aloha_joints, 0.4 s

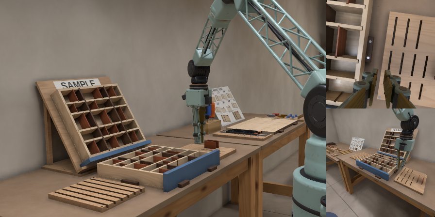R joints 34 47 89 1 46 -37, 743 -480 103, -1 2 -100, 3 -100 -2, 16. Torso joints 149. Camera -177 1108 477, 58 -81 -12, -82 -58 -2
[0.599, 0.821, 1.547, 0.021, 0.794, -0.643, 0.09, 0.149]

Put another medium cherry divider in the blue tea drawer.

[0.674, 0.915, 1.329, 0.006, 0.901, -0.705, 0.09, 0.149]
